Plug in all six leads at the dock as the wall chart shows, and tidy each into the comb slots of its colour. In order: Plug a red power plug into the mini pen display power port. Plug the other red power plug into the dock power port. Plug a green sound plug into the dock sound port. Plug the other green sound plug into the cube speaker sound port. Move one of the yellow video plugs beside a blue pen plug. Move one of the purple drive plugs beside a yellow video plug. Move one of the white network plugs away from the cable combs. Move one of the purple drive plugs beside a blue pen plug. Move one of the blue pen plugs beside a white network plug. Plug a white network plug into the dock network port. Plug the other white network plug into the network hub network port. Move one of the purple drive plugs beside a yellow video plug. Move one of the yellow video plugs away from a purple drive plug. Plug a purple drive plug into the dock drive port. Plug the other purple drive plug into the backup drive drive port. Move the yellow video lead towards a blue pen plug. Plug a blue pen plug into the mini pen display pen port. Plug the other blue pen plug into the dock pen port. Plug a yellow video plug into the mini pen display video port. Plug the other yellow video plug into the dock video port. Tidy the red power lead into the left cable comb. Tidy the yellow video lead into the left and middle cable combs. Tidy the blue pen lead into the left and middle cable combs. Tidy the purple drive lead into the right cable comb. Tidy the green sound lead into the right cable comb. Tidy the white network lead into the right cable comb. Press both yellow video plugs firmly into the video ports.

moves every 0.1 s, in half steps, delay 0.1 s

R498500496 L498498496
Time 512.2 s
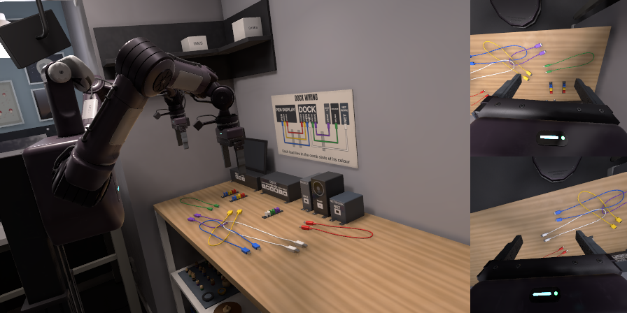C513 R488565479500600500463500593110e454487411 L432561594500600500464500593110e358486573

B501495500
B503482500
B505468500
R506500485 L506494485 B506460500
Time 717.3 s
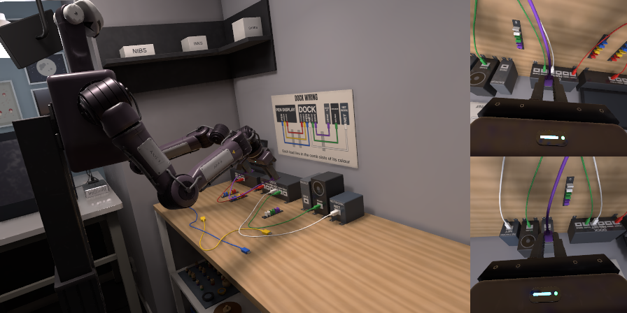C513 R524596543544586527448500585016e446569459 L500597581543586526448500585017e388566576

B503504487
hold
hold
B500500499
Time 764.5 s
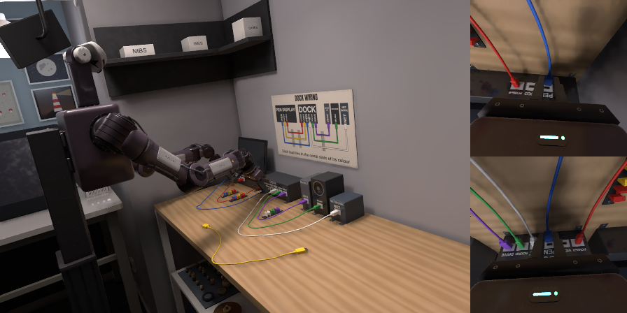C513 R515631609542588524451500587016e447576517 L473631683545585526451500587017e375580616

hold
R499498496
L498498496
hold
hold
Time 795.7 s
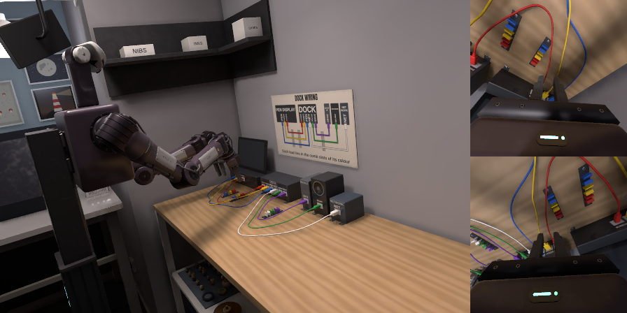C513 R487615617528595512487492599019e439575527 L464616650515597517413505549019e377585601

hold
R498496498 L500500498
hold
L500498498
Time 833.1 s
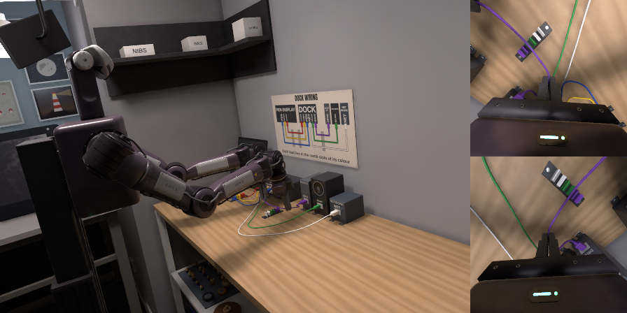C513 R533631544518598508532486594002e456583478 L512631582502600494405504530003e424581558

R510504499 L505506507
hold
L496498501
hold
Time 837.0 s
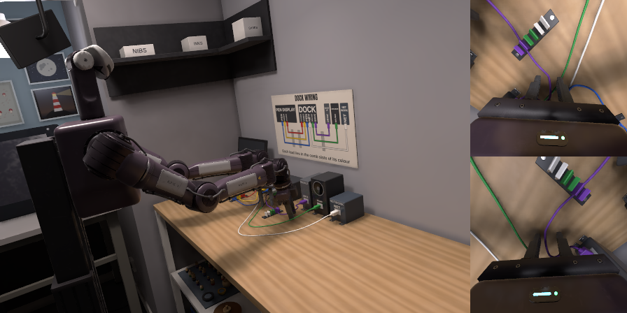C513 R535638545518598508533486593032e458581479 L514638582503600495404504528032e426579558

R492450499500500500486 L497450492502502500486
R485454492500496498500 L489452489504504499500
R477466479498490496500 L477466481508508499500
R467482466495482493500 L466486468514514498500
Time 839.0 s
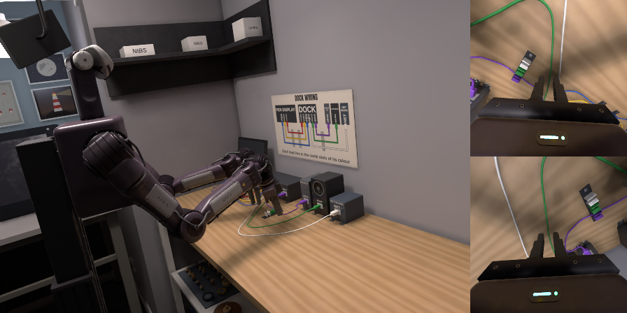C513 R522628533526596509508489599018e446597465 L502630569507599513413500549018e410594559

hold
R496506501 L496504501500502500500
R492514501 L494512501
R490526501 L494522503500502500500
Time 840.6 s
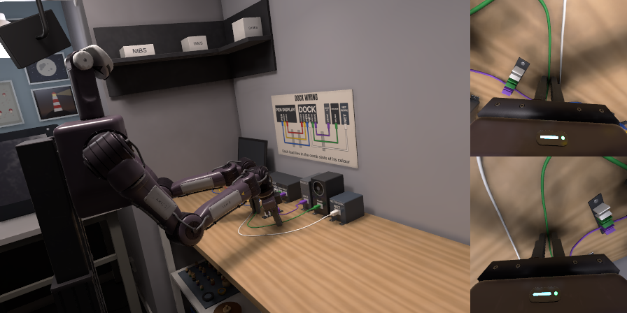C513 R520640534526596510508488599005e445599463 L501640570507599513414500551003e408596557

hold
L498496500
R498490500 L498488500
R500480498 L498478500
R502468498500502500500 L496468502498498498500
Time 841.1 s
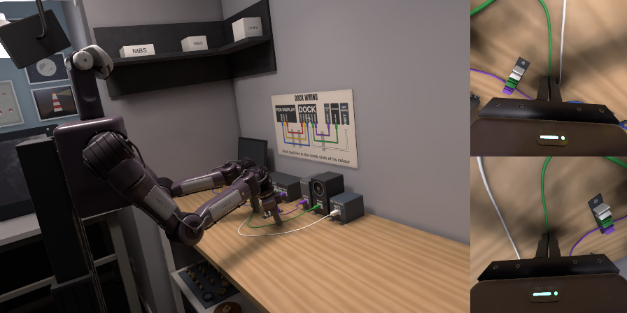C513 R520639534526596510508488599002e445598463 L501639570507599513414500551003e408596557

R501462496498506502500 L495460507498494498500
R507466491497512506500 L492466517494486501500
R514474486497520510500 L489476528490478501500
R518484482496526513500 L488484534488474500500
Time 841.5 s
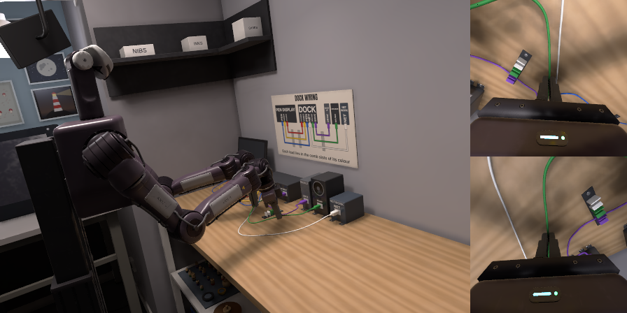C513 R522632533524597507513489599002e446597466 L500632572507599510411501546003e408595559

R522490479496528515500 L486490536488472498500
R524494483498528512500 L490494536490472497500
R527498490499524510500 L501498536492476497500
R534504502499516508500 L517504534494482497500
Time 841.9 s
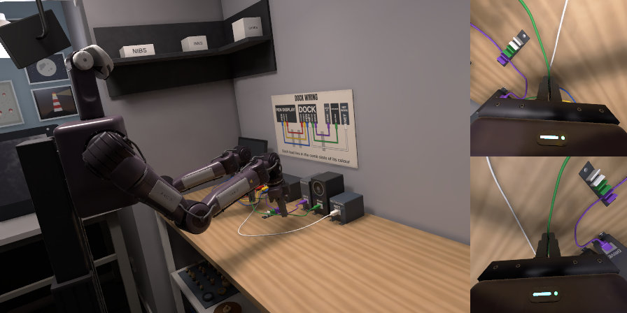C513 R527630529514599501534494594002e451592470 L498630580507600502404506526003e409595560

R540508511499510504500 L528510529496490499500
R534508514 L529508520
R521506509 L520506516
R508502501 L507502509
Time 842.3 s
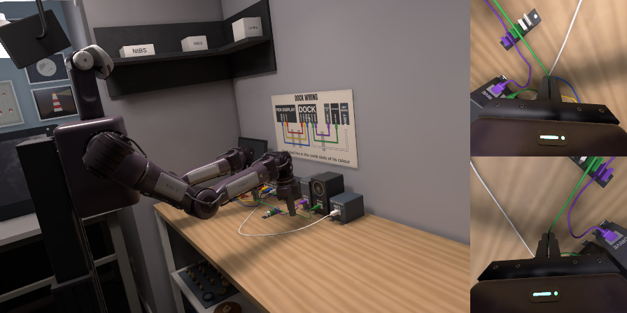C513 R535632531509600499542497590002e458583475 L504631586508600499402508517003e415590559

L498498502
hold
R499498496
hold
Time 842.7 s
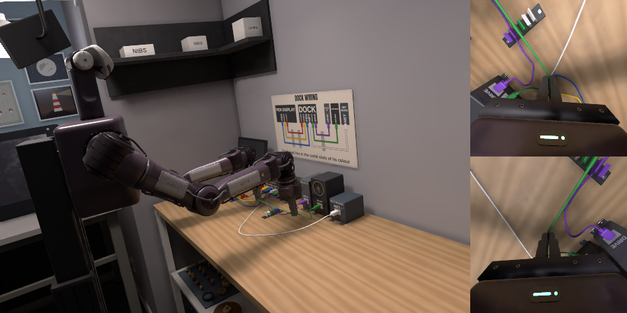C513 R536632532510599499542496591002e459582476 L505632587508600499402508517003e416589559

hold
R501504496 L498504502
R501508496 L498510502
R501514496 L498516502
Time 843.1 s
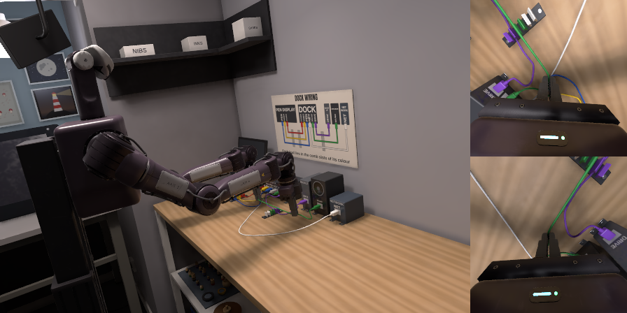C513 R536633532510600499542497591002e459582476 L505632587508600499402508517003e416589559

R499518496 L498518502
R499522496 L498520500
R499522494 L496520501
R497518494 L496518501
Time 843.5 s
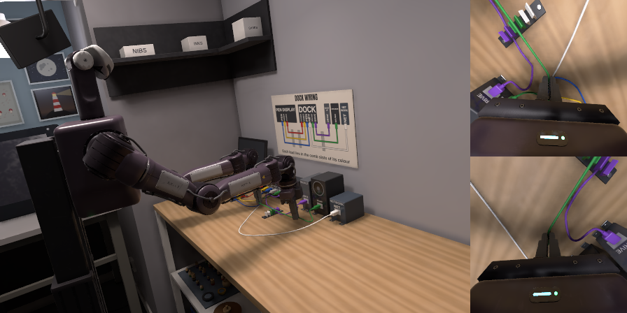C513 R536637532510600499542497590002e459582476 L506636587508600499402508517003e417589559

R497514494 L496514501
R493506495 L492506497
R491500495 L489502495
R491498495 L491500495
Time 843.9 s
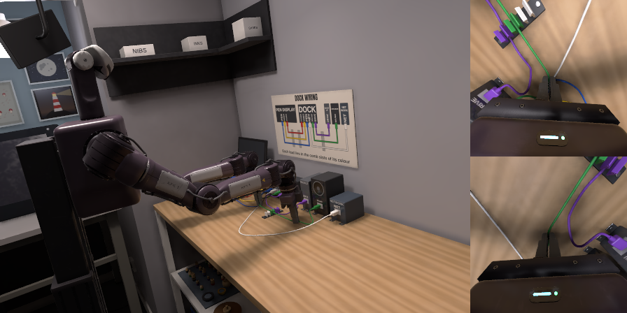C513 R536640532510599499542496591002e459582476 L505639587508600499402508517003e416590558

R494496497 L493498495
hold
hold
hold
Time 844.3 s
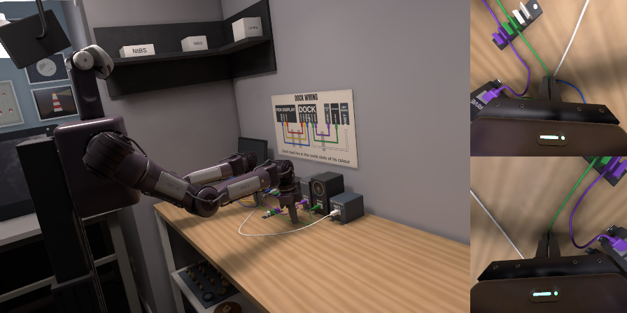C513 R535640532510599499542497591002e458583475 L505639586508600499402508517003e415590558

R498498498502500500529 L496498499500500500528
hold
L498498498
hold
hold
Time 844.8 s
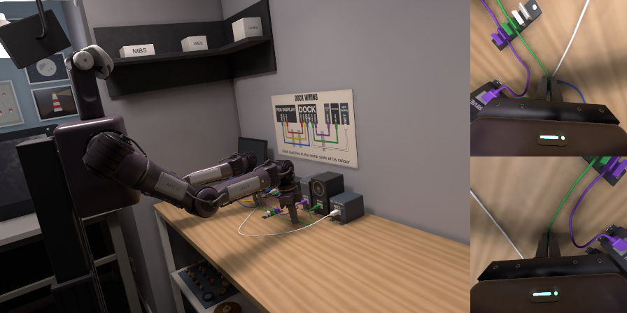C513 R535640532510599500542496591007e458583475 L504639586508600499402508517013e415590558

hold
hold
hold
R498492498 L498494498
R498486500 L500486498
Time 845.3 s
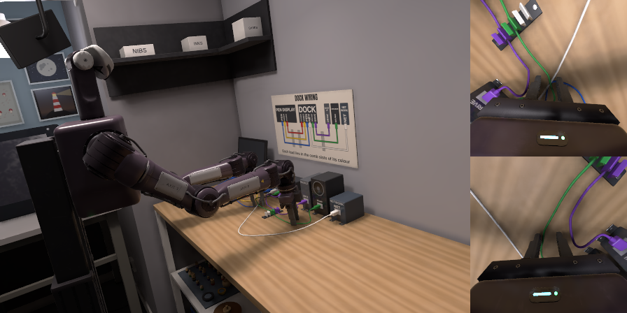C513 R535639532510599500542496591031e458583475 L505639586508600499402508517031e415590558

R497472504 L500474498
R497458504 L499458496
R492452497498498500489 L495452491500500500490
R482454486 L490454483502502500500
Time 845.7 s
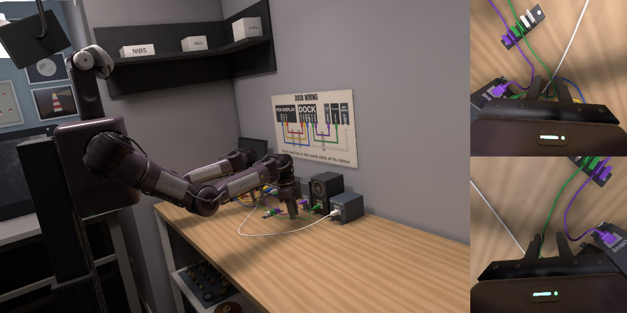C513 R535633533510599500542496591031e458583476 L505632586508600500402508518031e416590559

R470466472498494498500 L478468467506504503500
R454484454495488495500 L465486446511506505500
R442502441493486493500 L457502429511508505500
R437510435493484493500 L452510424513508504500
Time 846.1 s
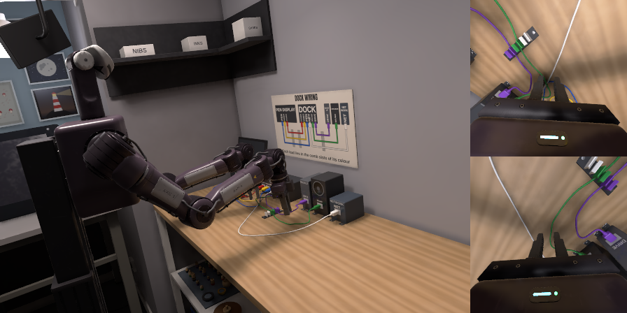C513 R527627526513599498536497593020e454590471 L500627577506600505402505522021e412593560

R444510445495486495500 L459512435511508505500
R461510461496490497500e466526474 L472510455507506505500
R479506478e483512490 L485504476504504503500
R491504491 L493502491
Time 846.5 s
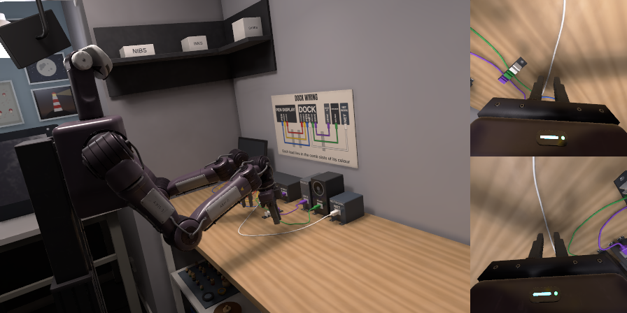C513 R517629515518598496527499596020e443600460 L492629564504599512404500527021e405597562

hold
hold
hold
R496504499 L498506498
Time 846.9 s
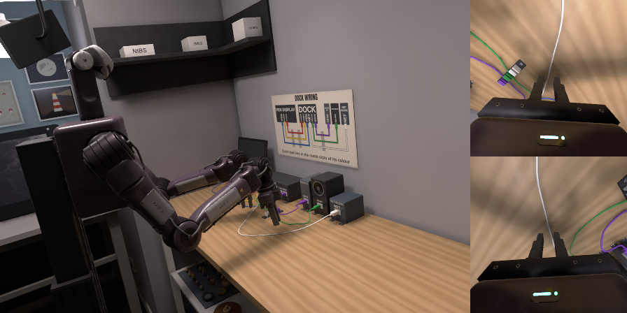C513 R517629515517598495527500596020e442601459 L492630564503599513404500527021e404598562

R496514501 L498514500
R494526501 L496524501
R494534501 L496532501
R496534501 L496534501500500498500
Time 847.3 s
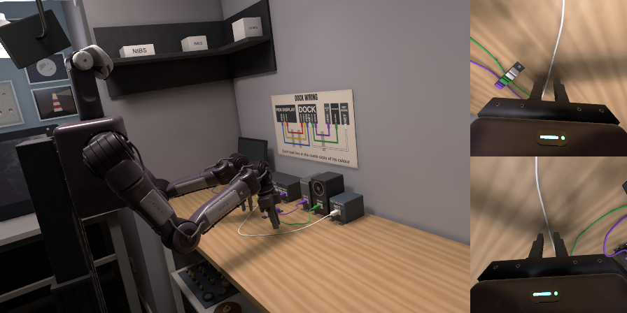C513 R516634515517598495528500596020e442601458 L491634564503599512404500527021e403598561

R498530500 L496530501
R498520500 L498522500
R498512500 L500512500
R498506498 L498504498
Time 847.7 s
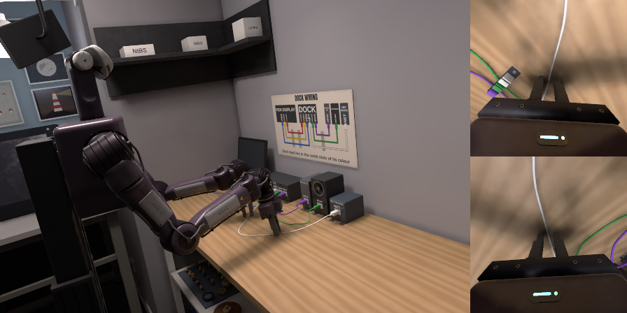C513 R516640515517598495527500596020e441602457 L491640564504599512404500527021e402600559

hold
hold
R498498500500500500479 L498498500500500500479
hold
hold
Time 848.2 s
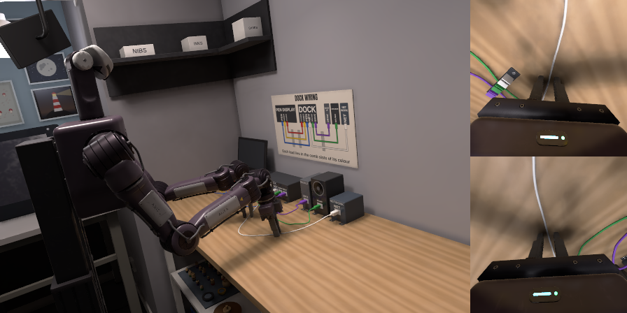C513 R516640515517598495527500596020e441602457 L491640564504599512404500527021e401600558

hold
hold
hold
R498496498
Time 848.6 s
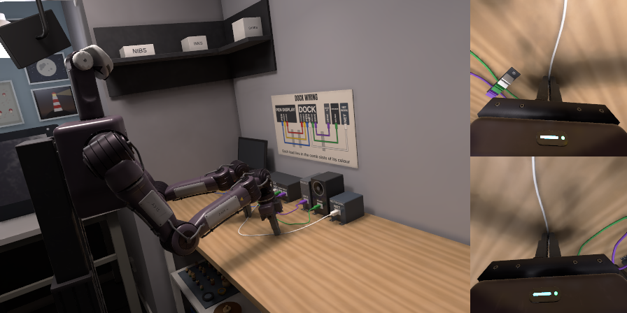C513 R516640515517598495527500596003e441602457 L491640564504599512404500527003e401600558

R498492498 L498492498
R498484498 L498484498
R498472500 L498472500
R502464500500502502500 L499462504500498500500
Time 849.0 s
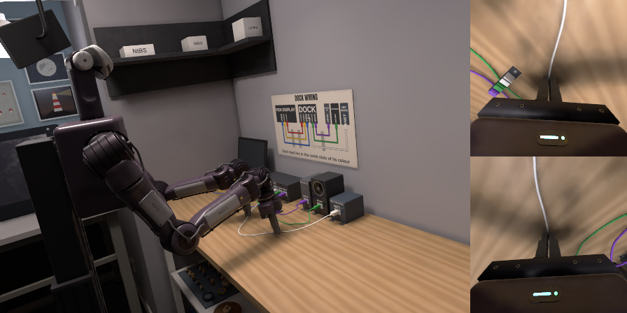C513 R516638515517598495528500596003e441602457 L491638564504599512404500527003e402600559

R512464496500506502500 L502462512498492500500
R526468495500512502500 L505468522496484501500
R539478491501520504500 L508478533496478501500
R551486489503524506500 L511486541496472501500
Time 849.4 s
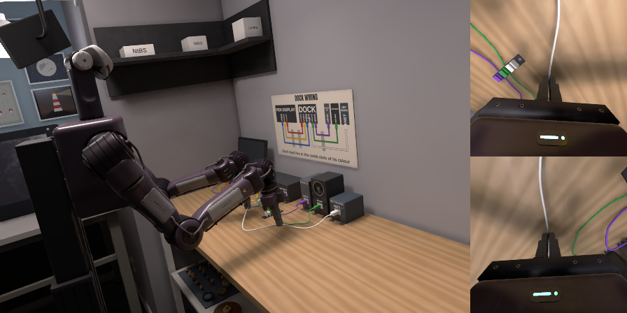C513 R520631514515599495534500594003e444600460 L492631567503599511402501519003e404598561

R555492489503524506500 L514492545496470499500
R553494491503522506500 L518496544498474498500
R548500498502516504500 L519502538498480498500
R539506505502510500500 L520506528498486498500
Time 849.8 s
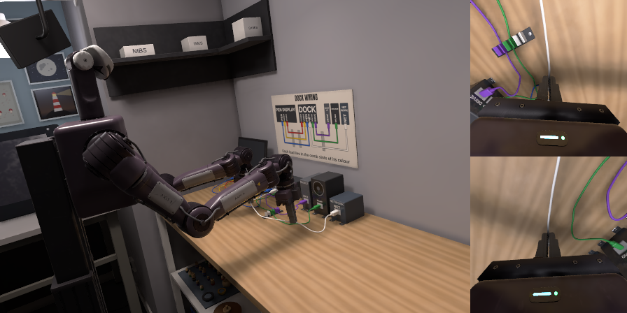C513 R533630512509599494550501587003e453593464 L496630577501600508400501498003e409594563

R527508507 L518508518
R515506506500502500500 L513506510
R506502501 L505504505502500500500
hold
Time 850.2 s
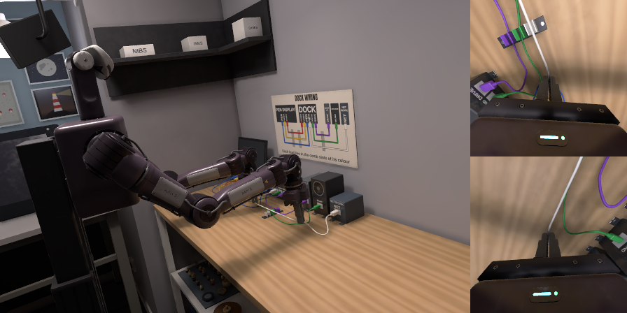C513 R538632514508600494553501585003e458588467 L501632581501600507400502494003e413591561

R498498498500500498500
hold
hold
hold
R502504498 L498504502
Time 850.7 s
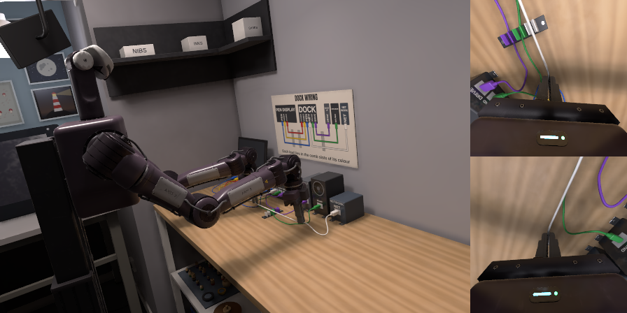C513 R538632514508599495553500585003e458588467 L501632581501600508400502494003e414591561

R502510498 L499508504
R502514498 L499514504
R501518496 L497518504
R499520496 L496522502
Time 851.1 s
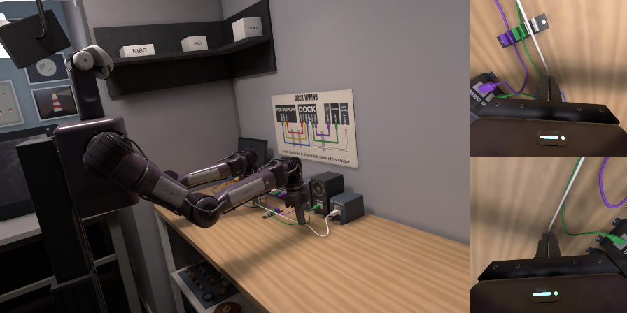C513 R539634514508600495553500585002e459588467 L501634581501600507400502494003e414591561

R499520496 L496522502
R499518494 L494516503
R497512494 L494512501
R493504495 L492506499
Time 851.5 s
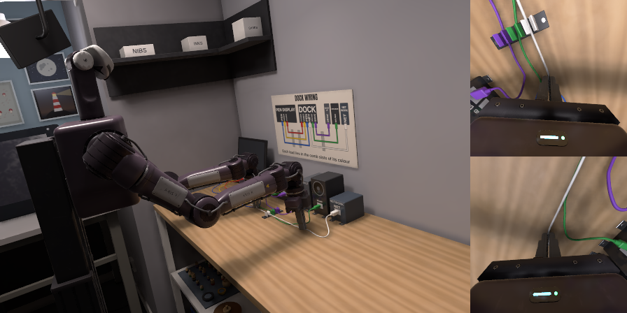C513 R539639515508600495553500585002e458588467 L501638581501600507400502494003e414591559

R491500495 L490500497
R493498495 L492496497
R496496497
hold
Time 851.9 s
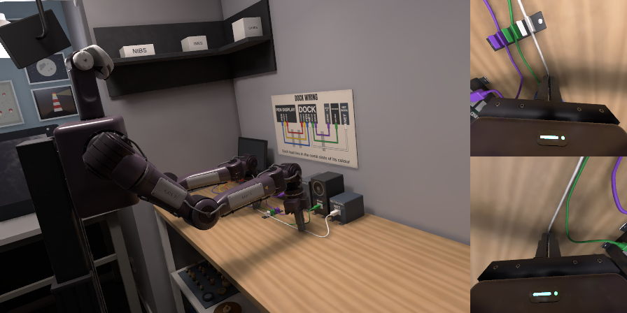C513 R538639514508599495553500585002e457589467 L500639581501600508400502494003e413592559

hold
R498498498500500500529 L496496499500500500523
L496496499
hold
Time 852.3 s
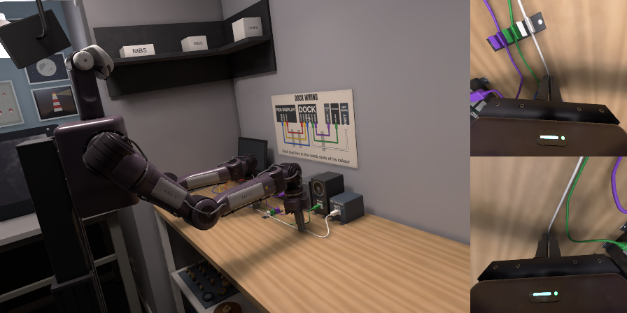C513 R538639514508600495553500585002e457589467 L500639580501600507400502494003e413592559

hold
L498498500
hold
hold
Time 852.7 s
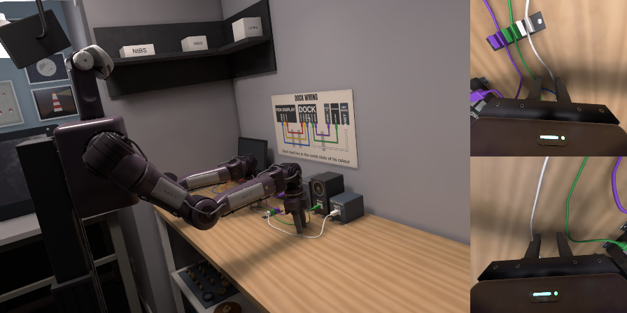C513 R538639514508600494553500585031e457589467 L500639581501600508400502494026e413592559

R496496501500498500500 L496496499500504500500
R496494502500496500500 L494496499500510500500
R497488504500494500500 L492492499500512500500
R497482504500492500500 L492484499500512500500
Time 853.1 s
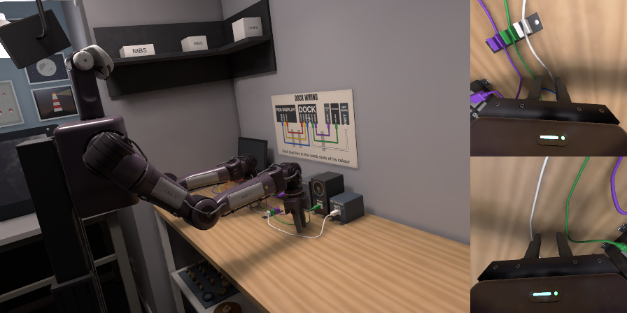C513 R538639514508600495552500586031e457589467 L500639580501600507400502498026e412593559

R497472504500492500500 L492472499500510500500
R496462502500494500500 L494462499500506500500
R496454501 L496454499
R494454499500498500500 L496452499
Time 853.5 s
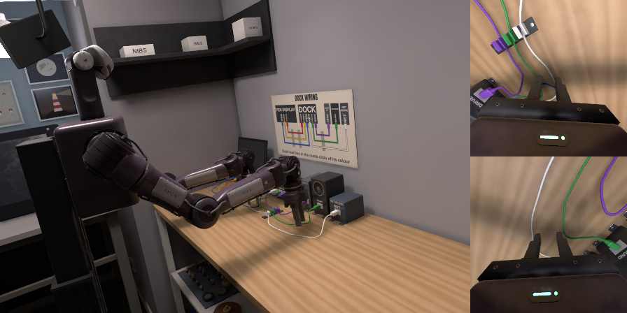C513 R538632515508600495547500588031e458588467 L499632580502600507400502505026e411593561

R494464499 L496462501
R496476499 L496476501
R498488498 L498488498
hold
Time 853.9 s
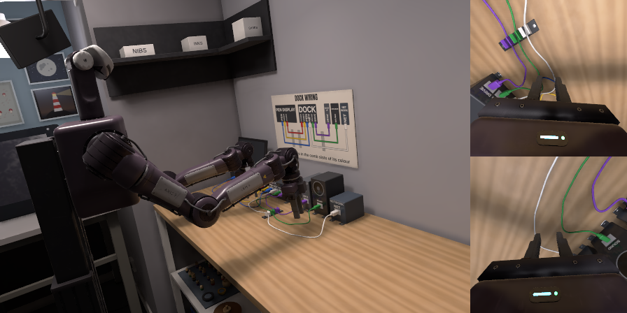C513 R537625515509600495546500589031e458588468 L498625580502600507400502505026e412592564

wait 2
R498498498
hold
R496496497500498498528 L494498499502502500534
R491494491499496496500 L490494497504506499500
R482490484497496492500 L481490496510510499500
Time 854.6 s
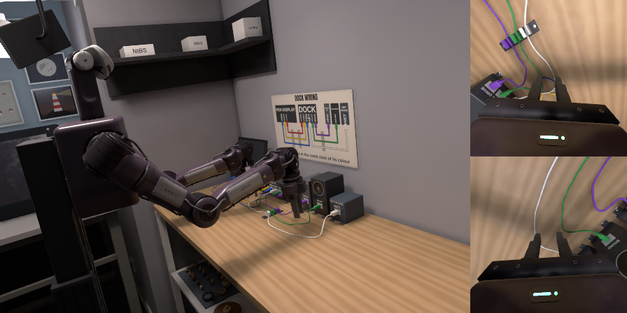C513 R537625515509599495546500589031e458588468 L498625580502600508400502505026e412592564

R473484477495494491500 L471484494516516498500
R466480472494490487500 L463480491520520497500
R461478467494488485500 L458480489522522497500
R461478467492490485500 L458480489524522497500
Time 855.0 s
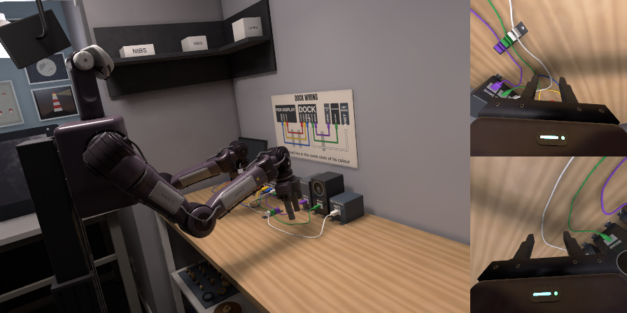C513 R532622510517598493541500591059e453594462 L493622579505598519401502517050e405595569

R461478467492490485500 L460478489524524495500
R464478468494490487500e473520465 L462480489522524495500
R466478470494490487500e474516469 L463482491519520493500
R471482476496492488500e482512470 L469484492515516494500
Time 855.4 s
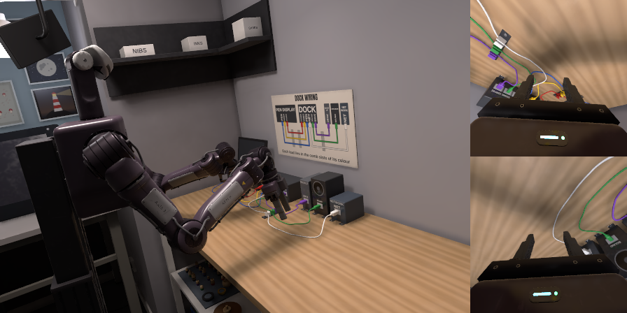C513 R524617503529595490533500594059e447600452 L484617576513593534406501535060e395596579

R480490482497494492500 L479490493510512497500
R489494489498496496500 L489494495506508499500
L496498499
hold
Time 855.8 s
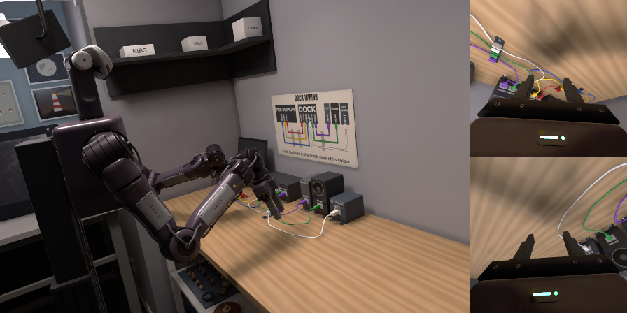C513 R519615499536593489529500596059e443602446 L479615575520589541410500544060e390594584

hold
hold
R499498506500496500467 L501498504500504498467
R500500518500492500500 L508498513500510498500
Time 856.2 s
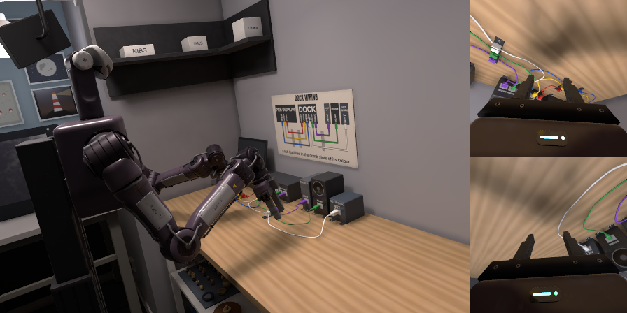C513 R519615499536593489529500596059e443602446 L479615575520589541410500544060e390594585

R500502532500488498500 L517500522498518500500
R502502544500482498500 L524502531498526502500
R503504552500478500500 L527502537498530502500
R501504556502476500500 L529504541500532500500
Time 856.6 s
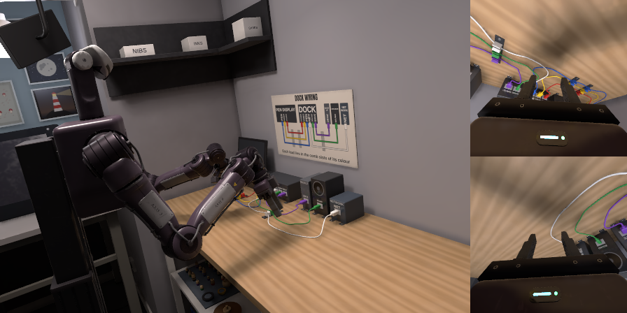C513 R520615506538592492519501598044e445601449 L483615580525590536417500556043e388597580

R501502556502476498500 L529504541500532500500
R499504557500476498500 L529502541500532500500
R501504556500476498500 L531502540498534500500
R501504556502476498500 L529502541498534502500
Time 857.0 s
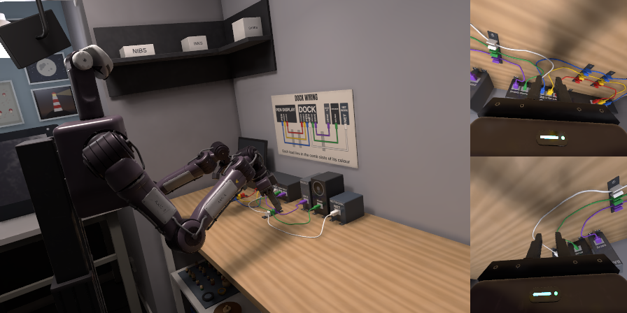C513 R520616519539592499501501600026e446600455 L490617589532590528433500575027e389602570

R501502558502476498500 L529502541500532502500
R501504556500476498500 L529502541500532500500
R501502552502478500500 L527502537500530500500
R500502546502480500500 L524500533500526500500
